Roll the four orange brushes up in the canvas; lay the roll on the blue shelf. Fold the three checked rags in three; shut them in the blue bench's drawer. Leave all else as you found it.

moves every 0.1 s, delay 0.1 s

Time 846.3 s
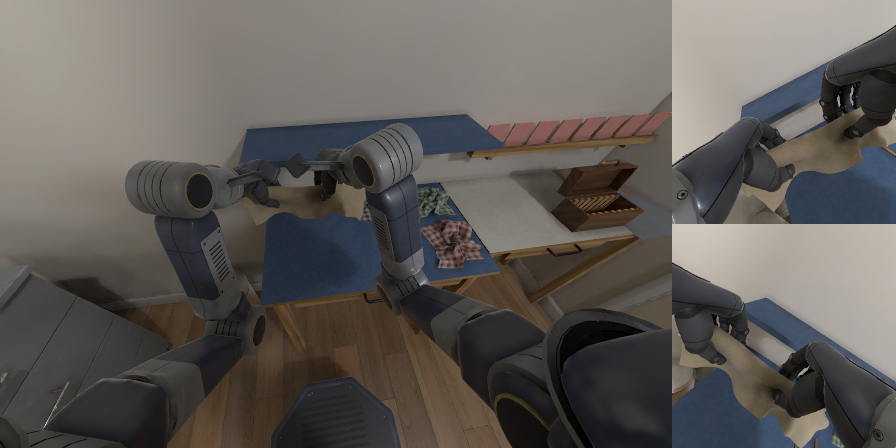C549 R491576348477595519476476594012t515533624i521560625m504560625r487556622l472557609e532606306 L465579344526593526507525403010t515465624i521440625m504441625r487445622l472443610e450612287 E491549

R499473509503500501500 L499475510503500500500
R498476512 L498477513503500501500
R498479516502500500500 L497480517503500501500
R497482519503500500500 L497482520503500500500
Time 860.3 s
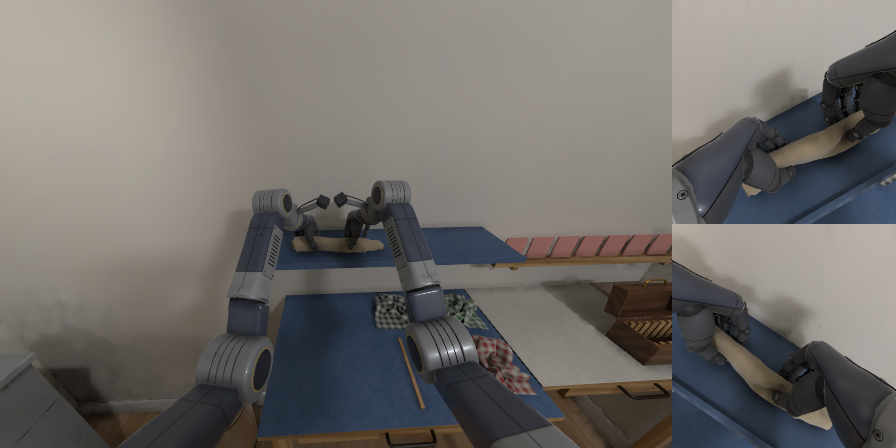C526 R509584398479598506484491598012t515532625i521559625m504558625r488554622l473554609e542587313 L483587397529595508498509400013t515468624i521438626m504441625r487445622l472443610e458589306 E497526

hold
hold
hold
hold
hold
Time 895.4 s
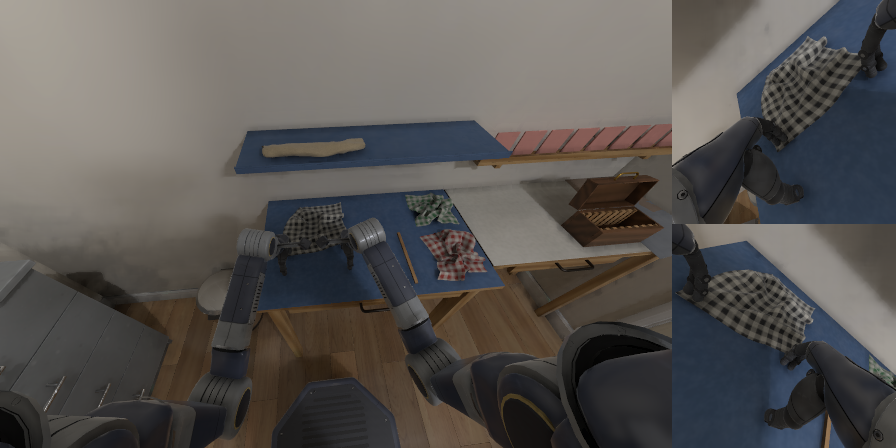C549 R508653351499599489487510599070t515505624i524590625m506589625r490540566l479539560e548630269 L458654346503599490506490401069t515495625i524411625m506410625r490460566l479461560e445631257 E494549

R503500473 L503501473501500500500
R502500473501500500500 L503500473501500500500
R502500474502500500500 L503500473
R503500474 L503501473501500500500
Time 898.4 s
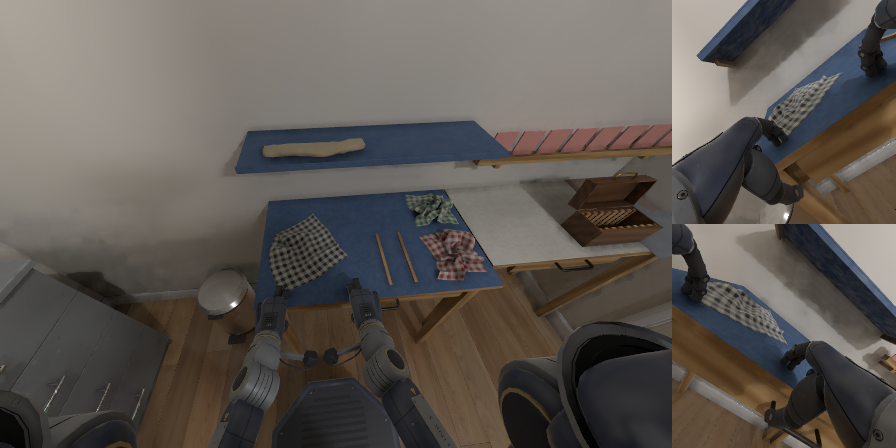C549 R512659317494590544488455589070t515505624i524590625m506589625r490540566l479539560e554616202 L462660312497590544505544411069t515495625i524411625m506411625r490460566l479461560e448615190 E494549

hold
hold
R500498500499500500500 L500499500
R500497500498500500500 L500497500
R501495501497499499500 L500495501499499500500
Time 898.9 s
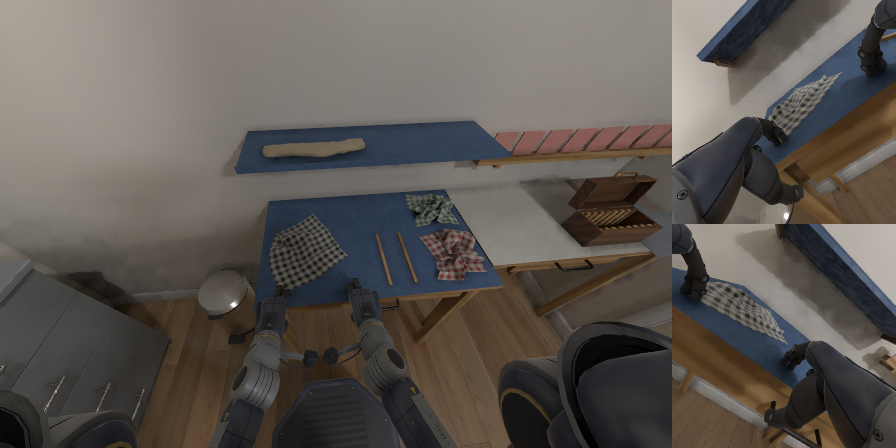C549 R511659317494590544488456589070t515505624i524590625m506589625r490540566l479539560e555617203 L462660312497590544505544411069t515495625i524411625m506411625r490460566l479461560e448615190 E494549

R501492502495499499500 L500493501499498499500
R500489502493499499500 L501491501498498498500
R500488503492498498500 L502492501497497499500
R500489506491496498500 L502495503497496499500
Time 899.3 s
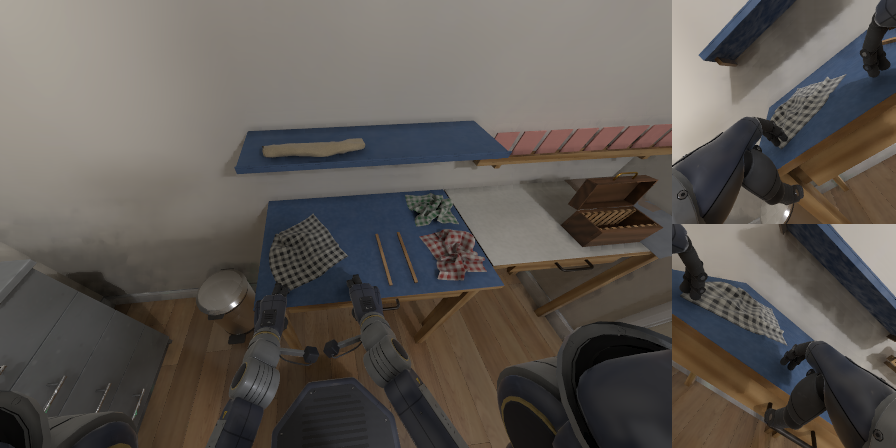C549 R512656318495593537486463592070t515505624i524590625m506589625r490540566l479539560e558619207 L462657312498591542508542410069t515495625i524411625m506411625r490460566l479461560e446616191 E494549

R500491508491496499500 L501497503498496498500
R499493509491496499500 L501498503498496498500
R499494509491495498500 L501499503497496498500
R499493509491495498500 L501499504498496498500
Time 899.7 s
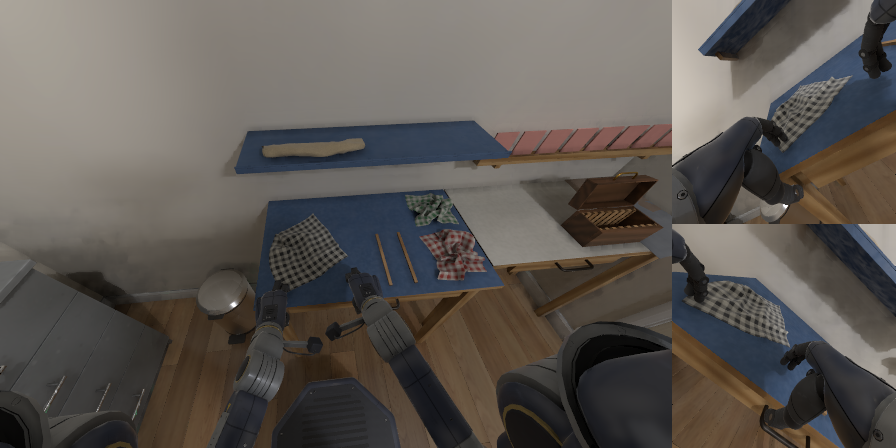C549 R512652321496598522479478595070t515505624i524590625m506589625r490540566l479539560e558627221 L462655314497592538515538409069t515495625i524411625m506411625r490460566l479461560e447618195 E494549

R499493510491495499500 L501498504498495498500
R499494510491495499500 L501498503497495498500
R499494510491495498500 L501498503498496499500
R498494510491495498500 L502499503498496499500
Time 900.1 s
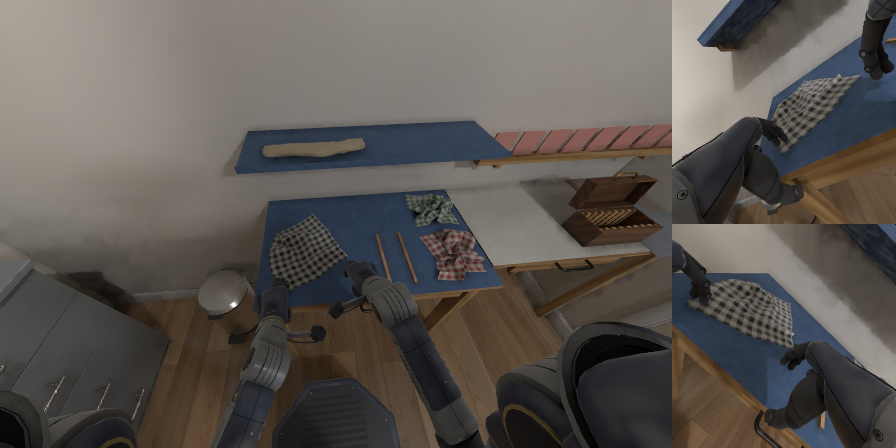C549 R511649325497600507471492595070t515505624i524590625m506589625r490540566l479539560e554631235 L463655315498594534523534409069t515495625i524411625m506411625r490460566l479461560e449621198 E494549

R499494510491495498500 L502499503497495498500
R498496514493494499500 L501499503497495498500
R497498518496492500500 L501498503498496498500
R496500521498491500500 L501498502498496498500
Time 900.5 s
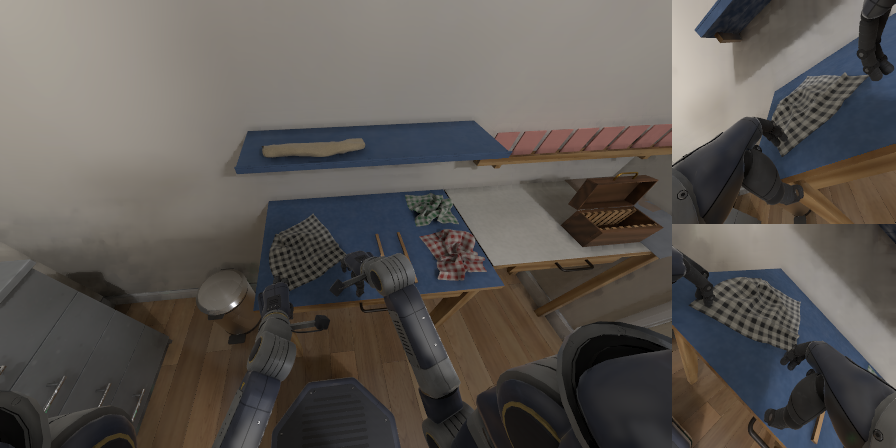C549 R510648329499600496463503593070t515505624i524590625m506589625r490540566l479539560e551633246 L463654317497595531529530409069t515495625i524411625m506411625r490460566l479461560e449623202 E494549

R495500523499490501500 L501498503498496498500
R495500524500490501500 L501499503498496498500
R495501524500491501500 L501499503498496499500
R496505520500492501500 L501502502498497499500
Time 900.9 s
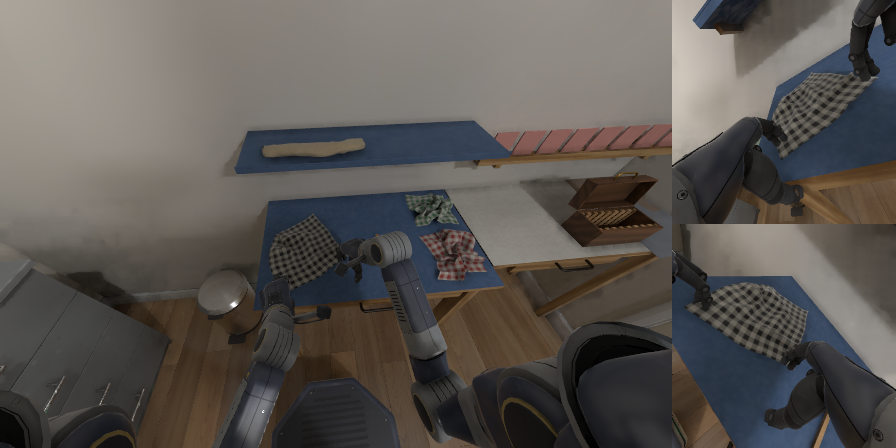C549 R508648339499600493450505586070t515505624i524590625m506589625r490540566l479539560e548632258 L464654318499596528536526410069t515495625i524411625m506411625r490460566l479461560e449625206 E494549

R497508515500494500500 L501505501499498499500
R498511508500497500500 L501507499
R498511502 L500507499
R499509499 L500505499
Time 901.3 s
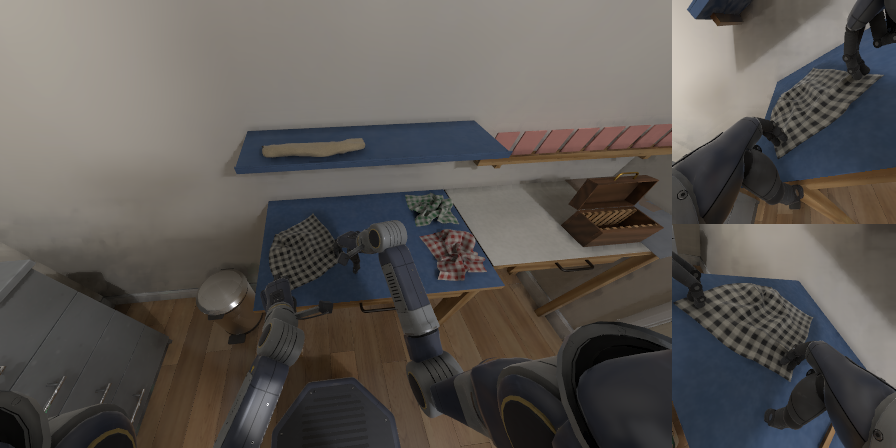C549 R507652347499600492442506581070t515505624i524590625m506589625r490540566l479539560e547631264 L464656319499597526539524411069t515495625i524411625m506411625r490460566l479461560e450626208 E494549

R500506499501500500500 L500503499
hold
hold
hold
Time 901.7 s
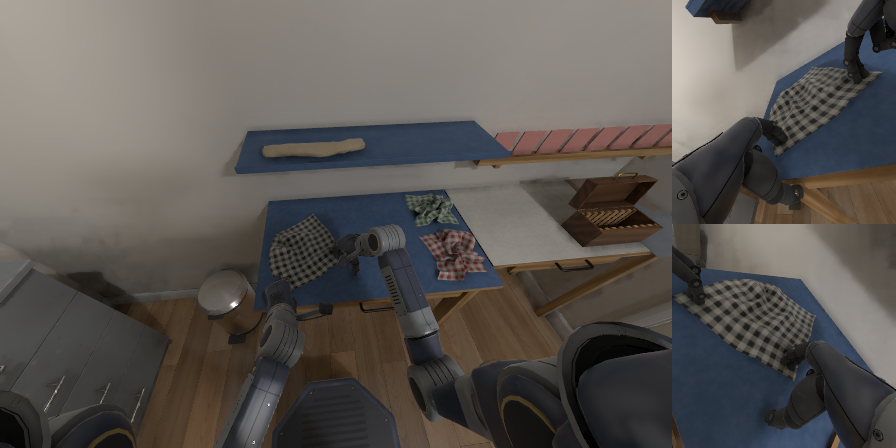C549 R507654347499600493442505581070t515505624i524590625m506589625r490540566l479539560e547631264 L464657319499596526539525411069t515495625i524411625m506411625r490460566l479461560e450626208 E494549

R500500498500501500500m500500501 Lm500500501
R501500496500502500500
R501500495500503500500
R501501493499504499500 Lm501500500
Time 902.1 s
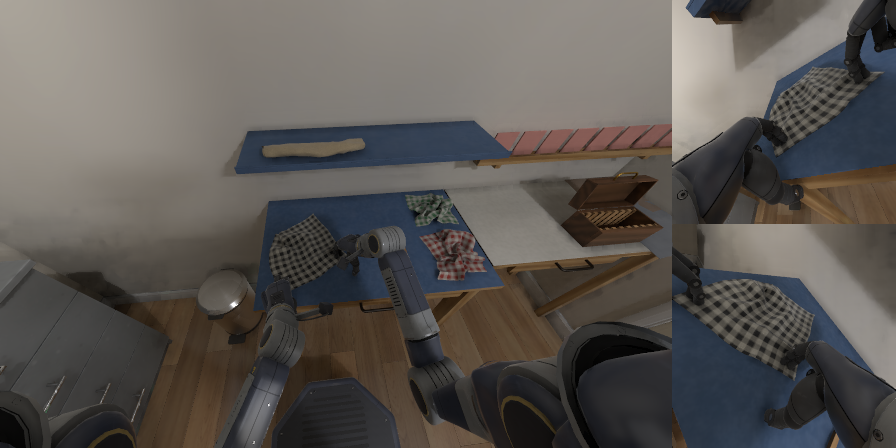C549 R507654346499600494444505583070t515505624i524590625m506590626r490540566l479539560e548632262 L464657319498596526539525411069t515495625i524411625m506411625r490460566l479461560e450626208 E494549

R502501492499504499500
R503501491500504499500
R503501490500505500500m500498500
R503500490499506500500 Lm500500501
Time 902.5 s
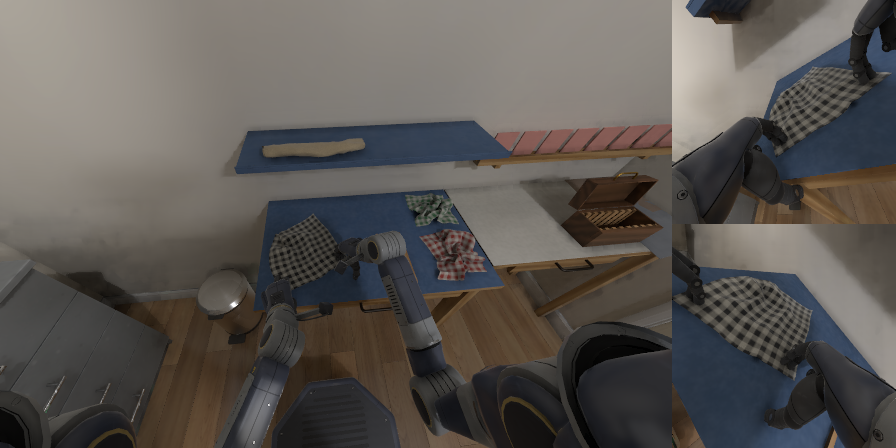C549 R508654343499600494449505586070t515505624i524590625m506590625r490540566l479539560e548632259 L464657319498596526539525411069t515495625i524411625m507411625r490460566l479461560e450626208 E494549

R503500490499505499500
R502500490500505499500
R502500490500505499500
R502500490499505500500 Lm499500500
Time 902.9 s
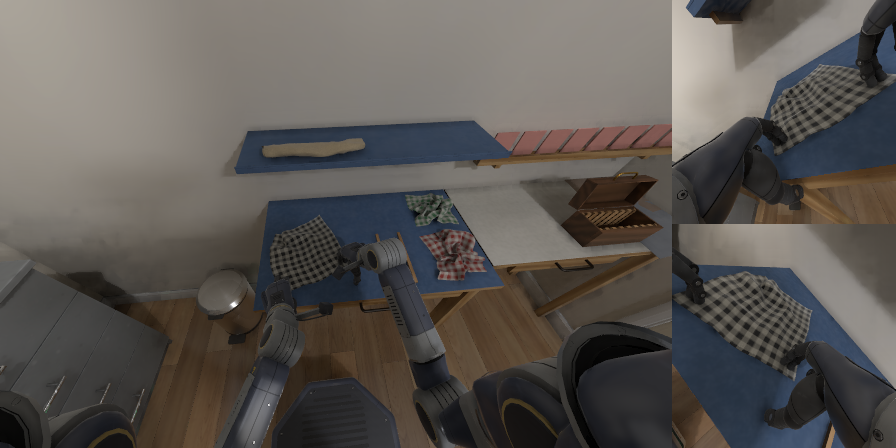C549 R509654338499600494457505590070t515505624i524590625m506589625r490540566l479539560e549633253 L464657319498596526539525411069t515495625i524411625m507410625r490460566l479461560e450626208 E494549

R502501491500505500500
R501501491500505499500
R500501491500505499500 Lm500501500
R500501490500505500500
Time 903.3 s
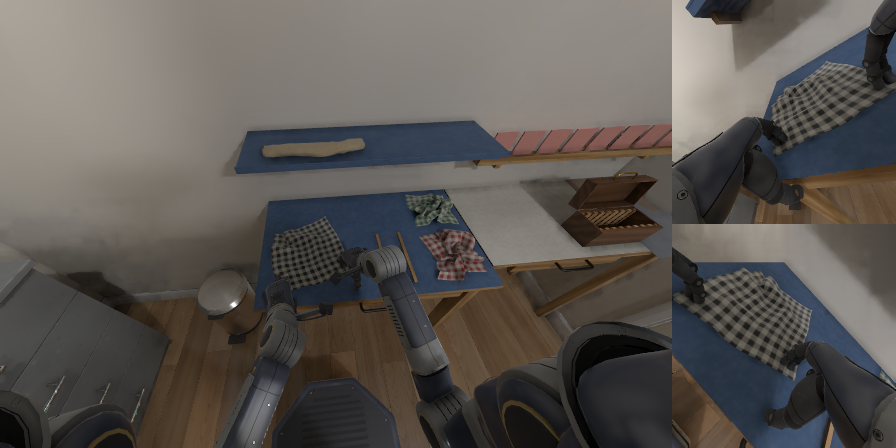C549 R510654335499600494465505593070t515505624i524590625m506589625r490540566l479539560e550633249 L464657319499596526539525411070t515495625i524411625m506410625r490460566l479461560e449626208 E494549

R500501490500505500500
R501501490500504499500
R501501491501504499500
R500501491501505500500
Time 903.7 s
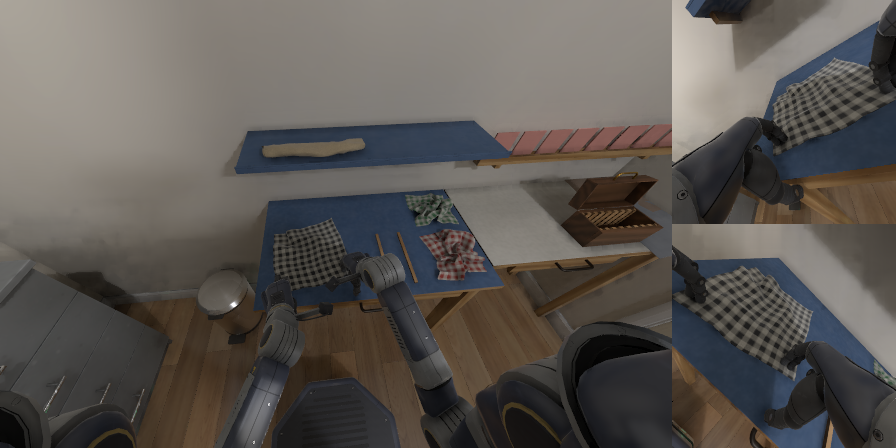C549 R510654331499600496471504596070t515505624i524590625m506589625r490540566l479539560e551633245 L464657319499596526539525411069t515495625i524411625m506410625r490460566l479461560e450626208 E494549

R500500491500505500500
R500500491500505500500 Lm499501501
R500501492500504500500
R500501493500503500500
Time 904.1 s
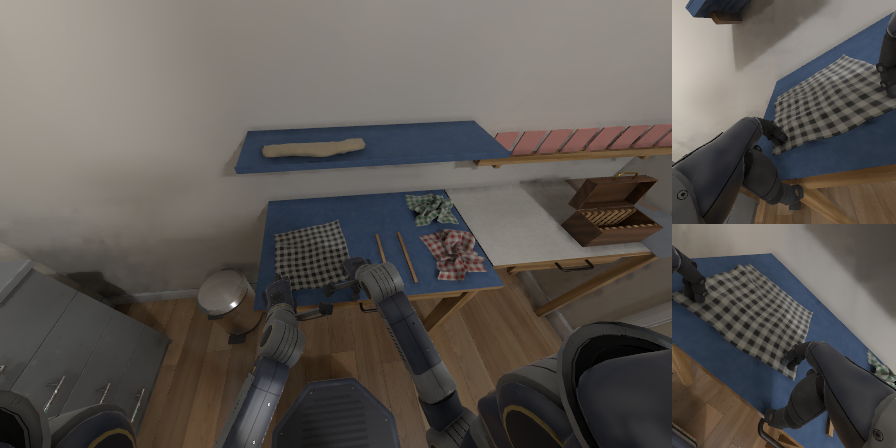C549 R510654328498600497478503598070t515505624i524590625m506589625r490540566l479539560e552632241 L464657319499596526539525411069t515495625i524411625m506410625r490460566l479461560e449626208 E494549

R500501494500503500500m499499500 Lm500502501
R500501496500502500500 Lm500502500
hold
R500500498
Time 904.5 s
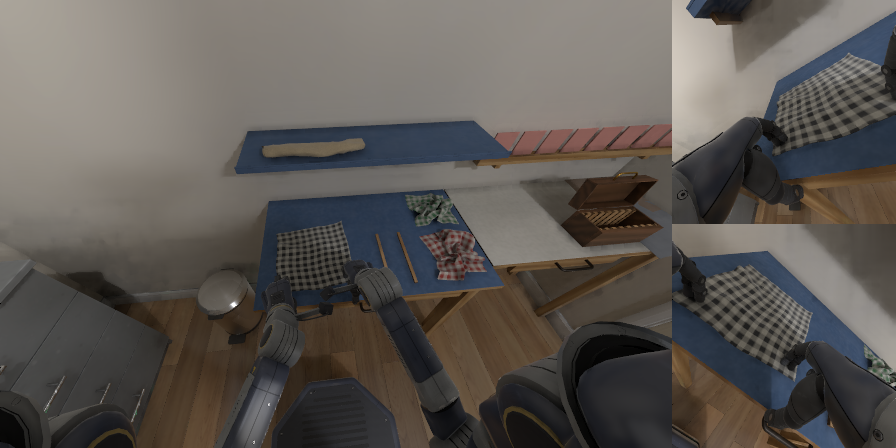C549 R510655326498600498481502598070t515505624i524590625m506589625r490540566l479539560e553632240 L464657319498596526539525411069t515495625i524411625m506411626r490460566l479461560e450626208 E494549

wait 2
Rm501500500
hold
R500501499501501500500 L500501499499501500500
R500501498502501500500 L499502498500502500500
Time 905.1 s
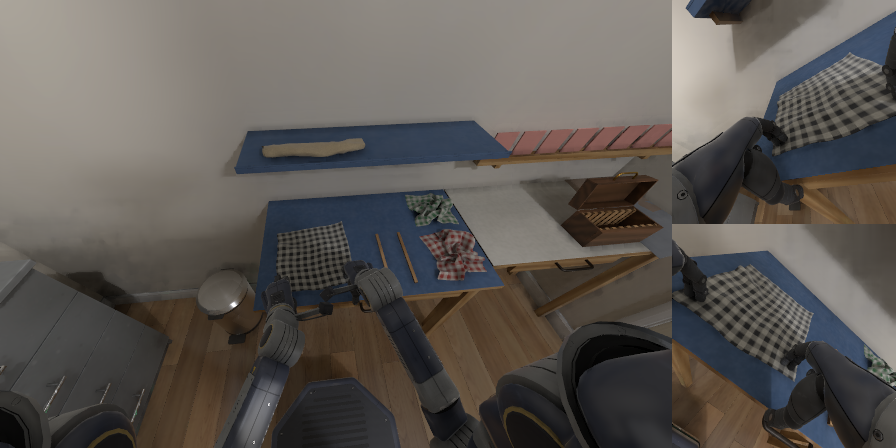C549 R510655326499600497481502598070t515505624i524590625m506589625r490540566l479539560e553632239 L464657319498596526539525411069t515495625i524411625m506411625r490460566l479461560e449626208 E494549

R500502495503501500500m500500501 L499502496501504501500
R501502493505501500500 L499502494501505502500m500501500
R501503492507501501500 L498502493501507502500
R501504491508502501500 L498502493502508502500
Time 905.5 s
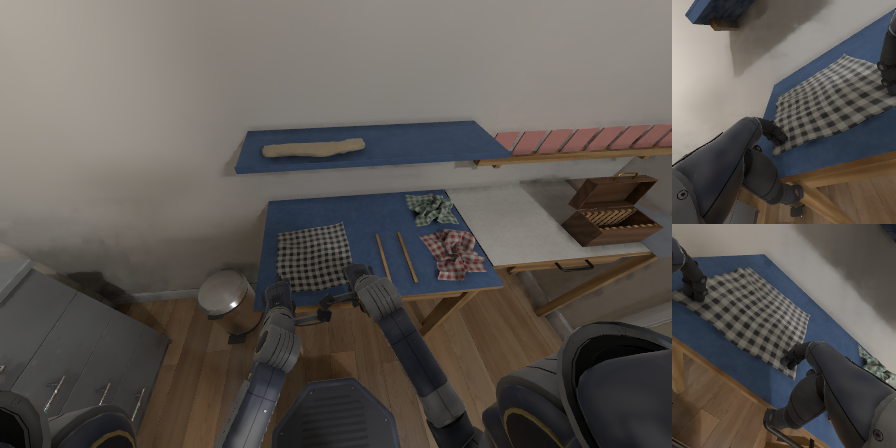C549 R510655324498600506483494598070t515505624i524590625m506590626r490540566l479539560e556631232 L464658317498596528531528409070t515495625i524411625m506410625r490460566l479461560e449624204 E494549

R502504491508502501500 L498502493502507502500
R502504491507501501500m500498500 L498502493502507502500
R501504491507501501500 L499502493503506502500m500503500
R501504491508501501500 L499503493504504502500
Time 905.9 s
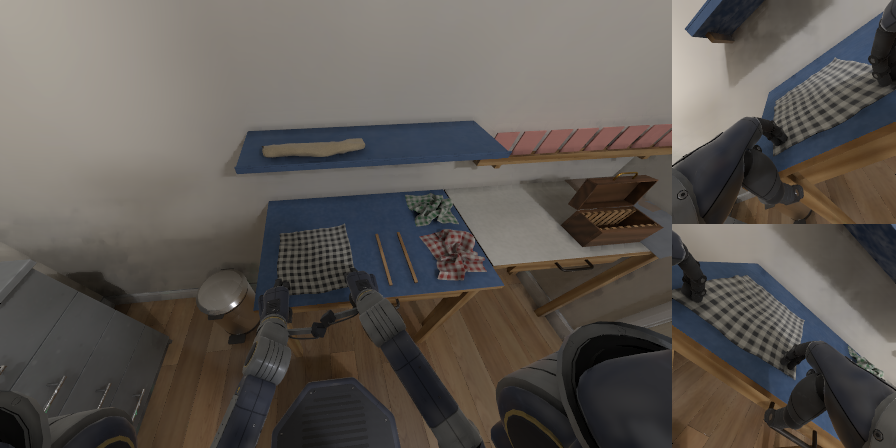C549 R511657321497598518486482597070t515505624i524590625m507590626r490540566l479539560e559627222 L463658315498595533520532408070t515495625i524411625m506410625r490460566l479461560e449620198 E494549

R501504491508501501500m500498500 L499503494504504502500
R501504491508500501500m500498500 L499502493504504502500
R502504492508500501500 L499502493504504501500
R502504492508501501500m500498499 L499502494504503502500
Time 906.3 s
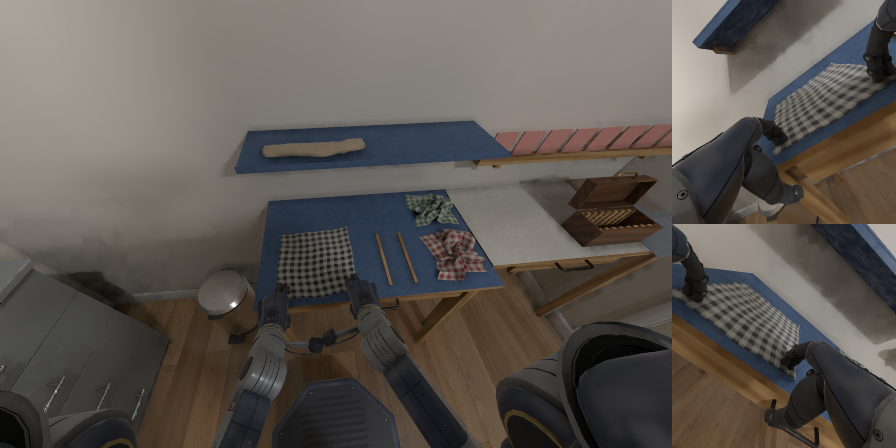C549 R511658318495595530486469594070t515505624i524590625m507590626r490540566l479539560e562622213 L462659312498592539513539409069t515495625i524411625m506411625r490460566l479461560e449617192 E494549

R501504492508501501500 L499502494504503502500
R500504492508500501500m499498500 L499502494503504502500
R501503493508500501500 L499502495503504502500
R500502493506501501500 L499502496503503501500
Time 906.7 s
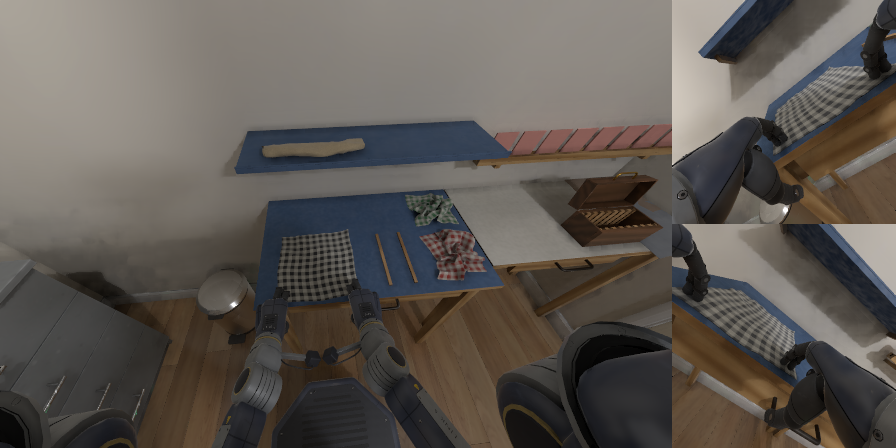C549 R511659315494591542487458590069t515505624i524590625m506589625r490540566l479539560e561617204 L462660310497590544507544411069t515495625i524411625m506411625r490460566l479461560e450613189 E494549

R500502495504500500500 L499502497502501501500
R500502497502500500500 L500501498501501501500
hold
R500500500500500500500m501500500
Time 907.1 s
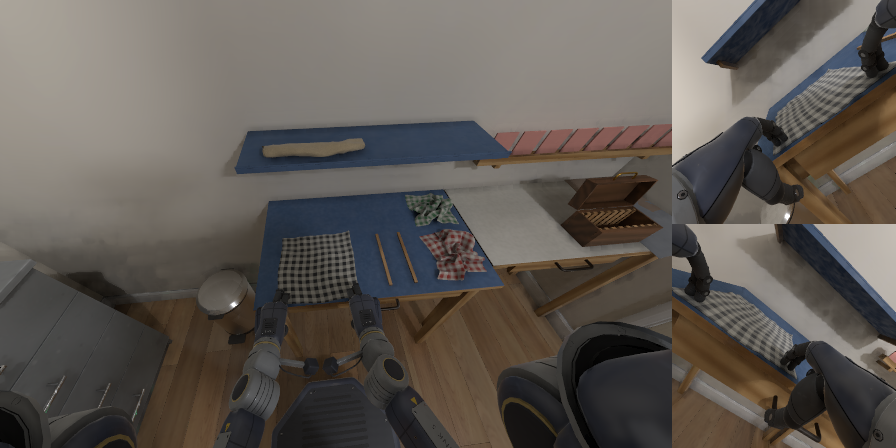C549 R511660313494589545488454588070t515505624i524590625m506589625r490540566l479539560e560615201 L462660310497589546505546412069t515495625i524411625m506411625r490460566l479461560e452612187 E494549

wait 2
R500500501t500509500i500491500m500491500 L500500501t500492500i500509500m500509500
R500499502500501499500t500512500i500487500m500488500 L500499501500499501500t500489500i500513500m500512500
R499499503t500512500i500487500m500488500 L500499502t500489500i500513500m500512500
R500500503500500500500t500510500i500488500m500488500 L500500502t500490500i500512500m500512500
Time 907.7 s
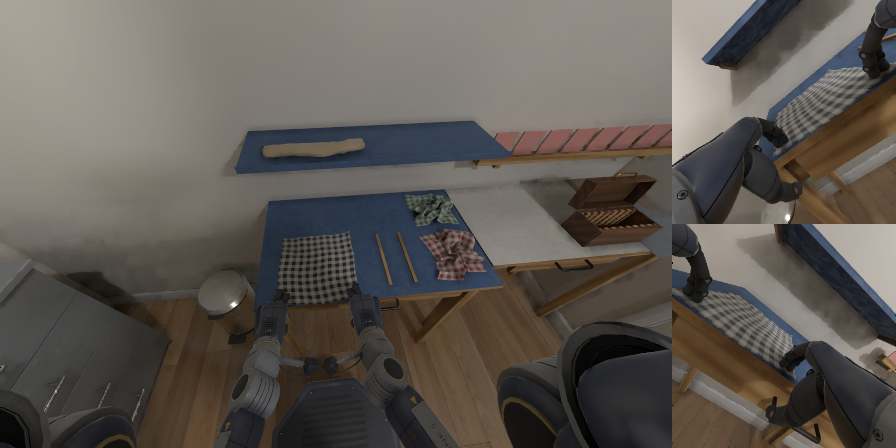C549 R511659314495589546488454588053t515514624i524581625m507582626r490540566l479539560e559616202 L462659310496588547505547412053t515487625i524419625m506418626r490460566l479461560e453612188 E494549

R500501502t500509500i500488500m500487500 L500501501t500490500i500512500m500512500
R500501501t500502500i500499500m500494500 L500502501t500491500i500505500m500511500
R500502501t500503499i499497499m499496498r500500499l500500499 L500502501t500497500i500506500m500500499
R500502502t500501500i499495500m499498499l500501500 L500503501i500502500m500502499
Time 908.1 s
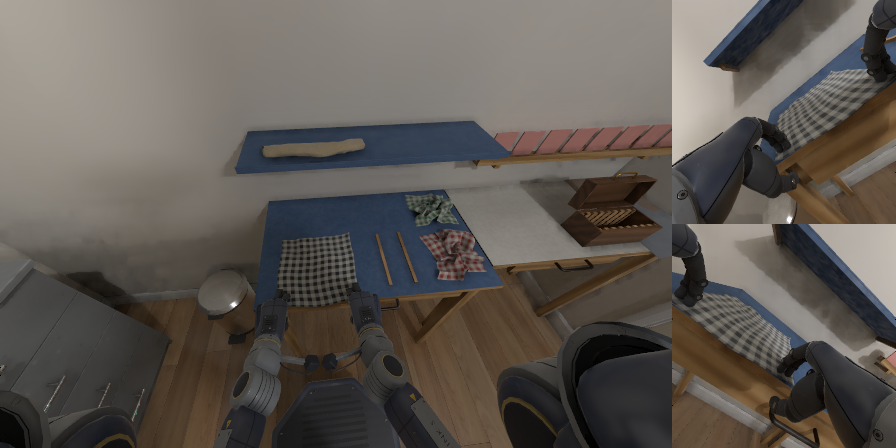C549 R511658315494588547488453587037t515522624i524573626m507575626r490540566l479539560e559616203 L462658311496588547505548412034t515476625i524428626m507426626r490460566l479461560e452613189 E494549

R500501503t500503500i500495500m500499499 L500502501t500497499i500504499m500505499r500500499l500500499
R500501503t500503500i500496500l500500501 L500502502t500498500i500504500m500504500r501500500l500501500
R500501503t500502500i500499500m500499500 L500501503t500498500m500505500r500500501
R500501502t500506499i499497500m500496500r500500499l501500499 L500501502t500498500i500502500m500502500r500500501l501500500
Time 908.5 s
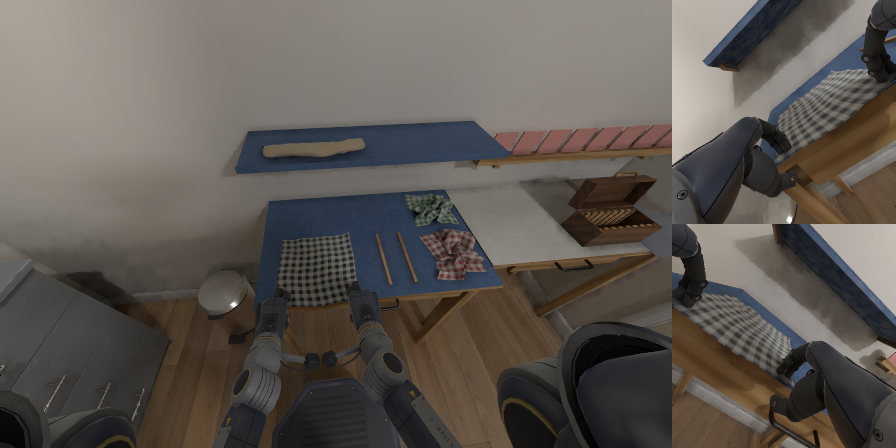C549 R511658317494588546488453588032t515525624i524569625m507574625r490540566l478539560e559617204 L462658312496588547505547412029t515474624i524431626m507429625r490460566l478461559e451614189 E494549

R500500503t500501500i500498500r500500501l501500500 L500501502t500492498i499505499m500504499r500500498l501499498
R500500503m500496500r500500501 L500501502t499500500i500501500m500503500r500500499l500499500
R500500503t499500500m500499500 L500501503t500502500l500500501
R500500503t500506499i500497500m500498500r500500498l500500498 L499501502t500504501r500500501
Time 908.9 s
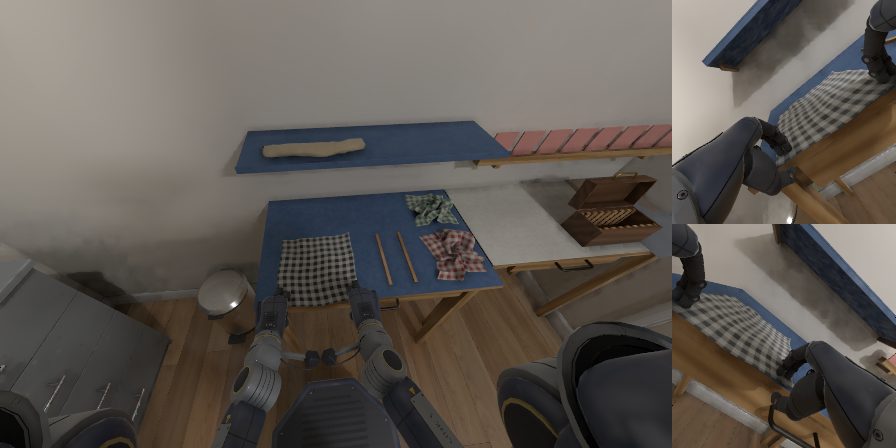C549 R511658317495589546488454588026t515527624i524567625m506569625r490540566l479539560e559618205 L462658313496588547505547412023t515471624i524433625m507432625r490460565l479461559e450614190 E494549

Rt499500500i500499500m500500501r499500500l500500499 L499501501
R500499502t500503500i500498500m500498500r500500499 L499500501
Rt500496501i500502500m500499500r500500501l500500501
L500501501
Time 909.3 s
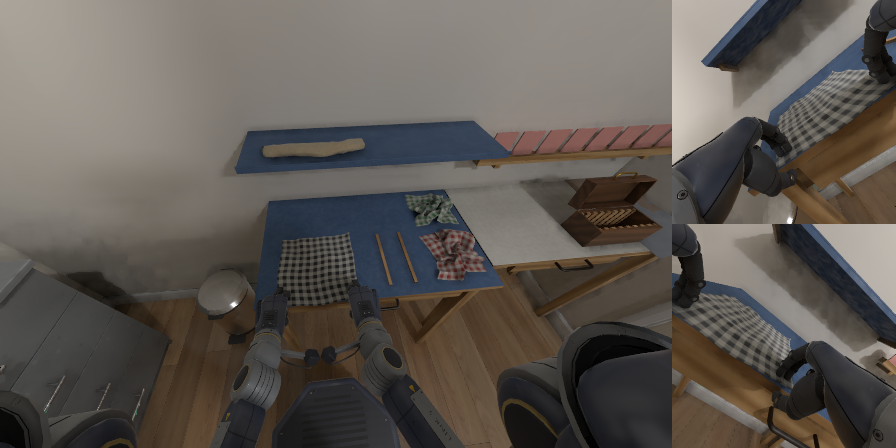C549 R511657318495589546488454588023t515529624i524565625m506568625r490540565l479539559e559618206 L462657313496588547505547412026t515474624i524433626m507433625r490460566l479461560e449615191 E494549

hold
Lm499500501
hold
Le489502502
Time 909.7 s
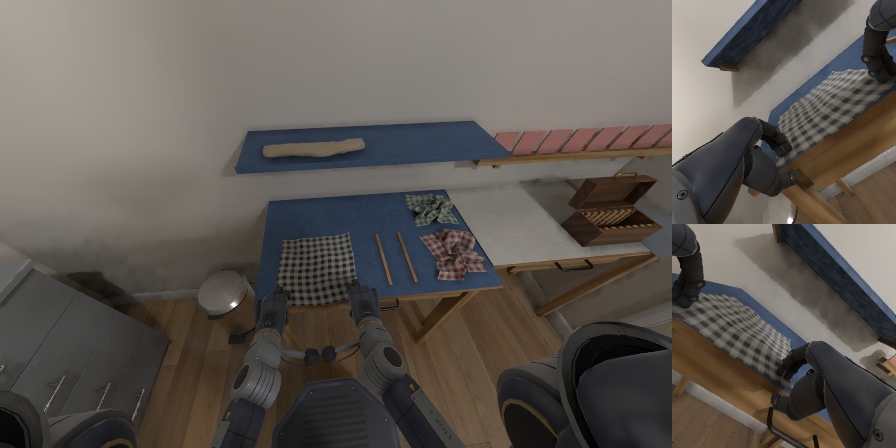C549 R511657318495589546488454588026t515526624i524568625m506568625r490540566l479539559e559618206 L462657313496588547505547412026t515474625i524433626m506433626r490460566l479461560e449615191 E494549

Le481504503
Le480504504
Le480503505
Rt500504500i500497500m500497500 Lt500496500i500504500m501504500e482503505
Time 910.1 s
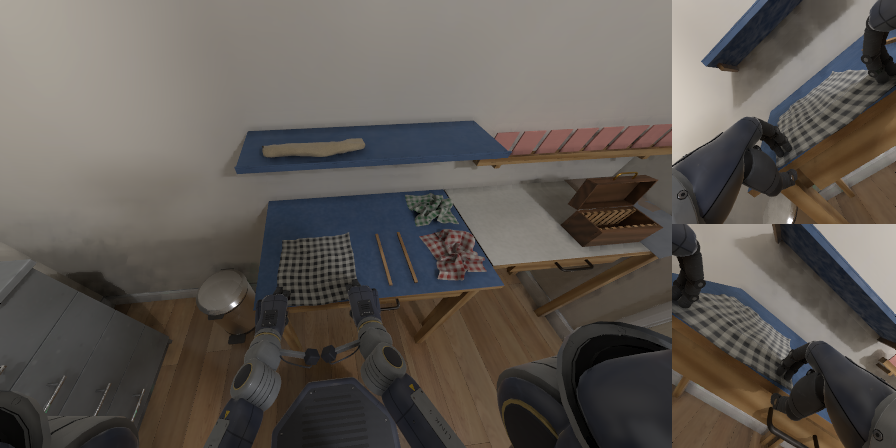C549 R511657318495589546488454588026t515526624i524568625m506568625r490540566l479539559e560618206 L462657313496588547505547412026t515474625i524433626m506433626r490460566l479461560e441616192 E494549

R501501499503500500500t500505500i500496500m500495500 L499501499502500500500t500496499i500503499m501502499e491500500
R501501498506500500500i500496500 L500501498505500500500t501492498i499505499m500505498r500500498l500500498e502496494
R501501496507500501500t500503499i500499499m500498499 L500502496507500501500t500499500i500501500m500502499r499500500l500500499e511493491
R500502495508500501500t500501500i500498500m500498500 L501502495508500501500t500496499i500503499m500503499r500500499e509493491
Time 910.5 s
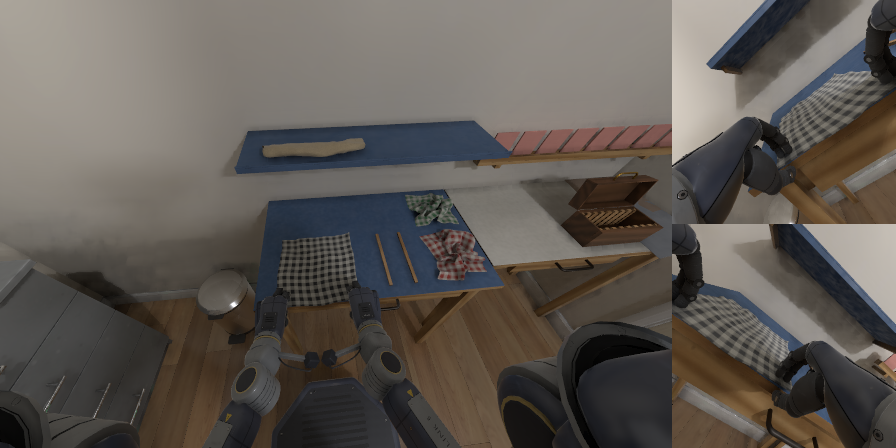C549 R511657318495586551488449585018t515531624i524564625m506564625r490540566l479539559e558617204 L462657313496586551505551414016t516468623i523437625m506436625r490460565l479461559e439616191 E494549

R500502496508501501500t500503499m500498499 L501502495508500501500t500493498i499505499m500504499r500499498l500499498e498495495
R500501497507500501500t500507498i499497500m500496499r500501498l500500498 L501501497507500500500t500501501i500501500m500501501r500500501l500500501e489498499
R500500499t500499500i500499500m500498500r500501500l501500500 L501501499504500500500t500502501m500500501r500500501
R500500500501500500500t500501500i500499500m500499500 Lt500497499i500502499m500502499r500500499l501500500
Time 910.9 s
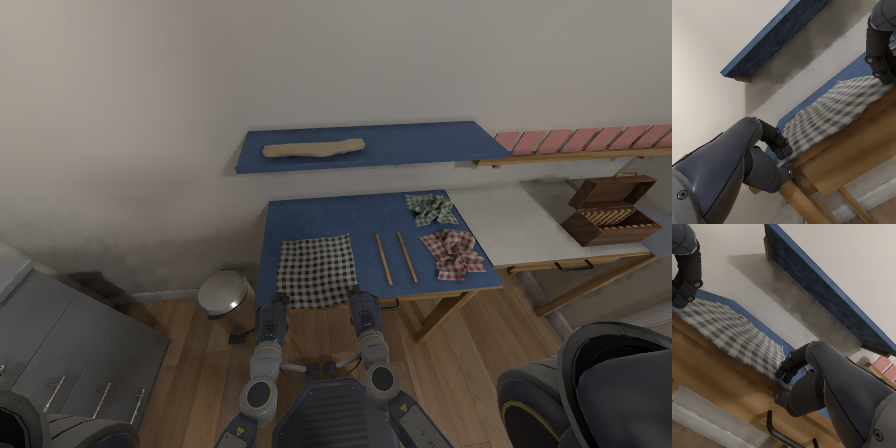C549 R511658317493580560488440579011t515536623i523562625m506562624r490541565l479539559e561616203 L462658312495580560504560420013t515466623i523438625m506438625r490460565l478461559e439614189 E494549

Rt500496502i501501501m500501501r500500501l500500501 L500500500t500502500i500500501m500501500r500500501l501500500
R500500500t500497501i500501500
Lm500499501
Rt500499500 Lt500502501l500500501
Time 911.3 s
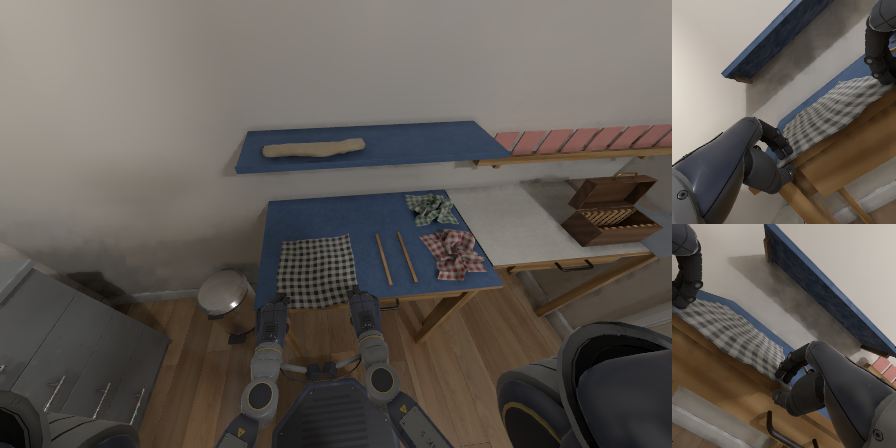C549 R511658317494579560489439579016t515531624i524562625m507563625r490541566l479539560e562616203 L462658312494579561504561421015t515468624i524438626m506438625r490460566l479461559e438614189 E494549

R500500500501500500500t500503500i500497500m500496500 L500501500501500500500t500499501i500503500m500503501
R501501499503500500500t500504499i500499500m500498499 L500502499503500500500t500499500i500504499m500502500
R501501498506500501500t500502500i500498500m500497500e513502506 L500502498506500501500t500493498i499507498m500505498r500500498l500500498
R500502497510500501500t500503499m500497499 L500503497509500501500t500499500i500503499m500503499r500500499l500500499
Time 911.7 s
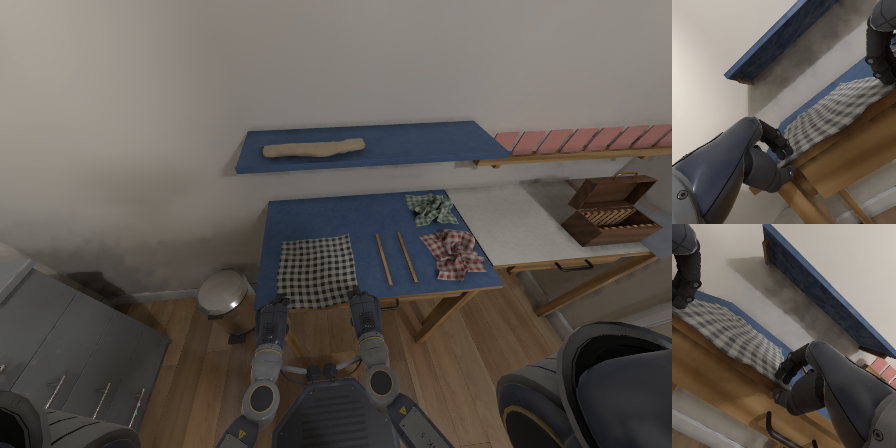C549 R511658317493577563489437577012t515534624i524561625m507561625r490541566l479539560e564616204 L462658312494577563504564423013t515467624i524439626m507438626r490460566l479461560e436614190 E494549

R500502497512500501500t501507498i499496499m499495498r500500498l500500498 L500503497511500501500t500496499i500504499m500504499
R500502497510500501500t500501500i500499500m500498499r500499500l501500500 L501503497511500501500t501493498i499506498m499505498r500499498l500500498
R500501498508500501500t500503499i500498499m500497499r500500499l501500499 L501502497509500501500t501490497i499507498m499506498r500500497
R500501498505500501500t500505498i500496499m500496499r500500497l500500498 L501501498505500501500t500504501i500501500m499500500r500500501l500500501
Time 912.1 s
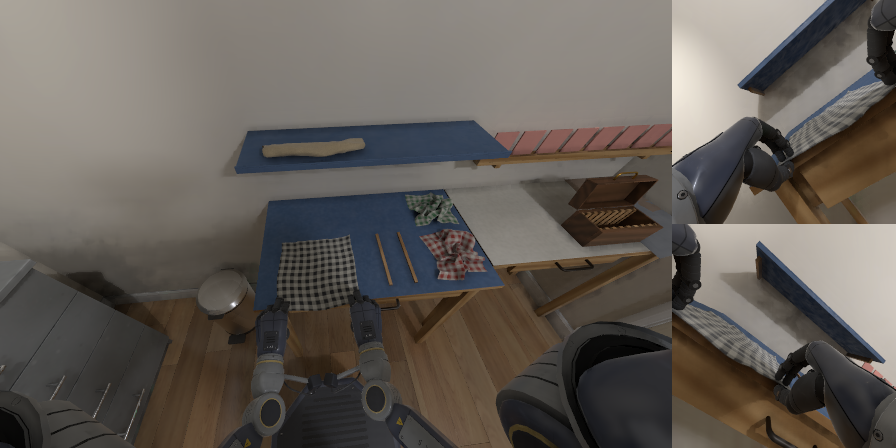C549 R511658315492565575490424564006t515538623i523559625m506558625r490540565l479539559e572618210 L462657311493565576503576435001t516459622i523443625m506443624r490460563l479461557e425615195 E494549

R500500499l500500497 Lt499502501i500501500m500501500r500500501l500500501
Rt500504499r500500497 Lt499500500i499502499m500502499r500499498l500499498
Rt500502500i500499499r500500497l501501498 Lr500500497l501499497
Rt500501500l501501498 Lt500499500i500502500m500501500r500500497
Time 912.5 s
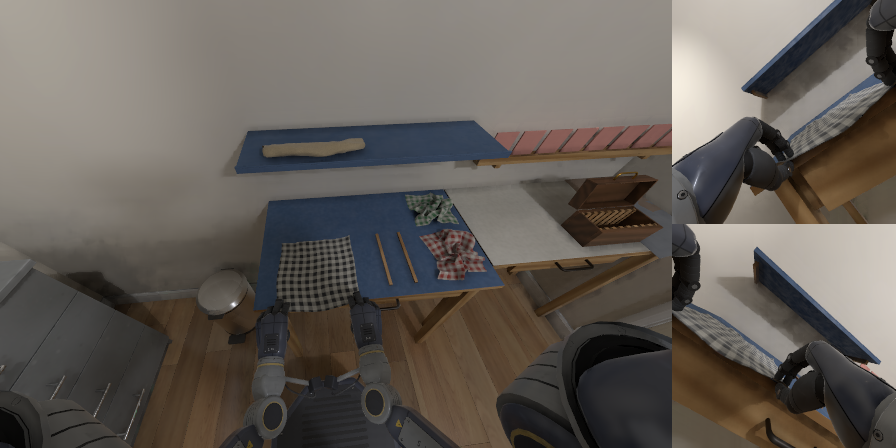C549 R511657315491564577490423563000t515541622i524557625m506557624r490540562l479539556e572618210 L462657311493564577503577436003t515461623i523443625m506443624r490459563l478460557e425616195 E494549

Rt500500501i500499500m500499500r500500497l500501498 Lt500501501r500499498l500500498
Rt500498501i500500501r500501498l500501498 Li500501500
hold
Rr499501501l500500501 Lt500501500l501500501
Rt500498500m500499500 L500501500t500502501r500501501
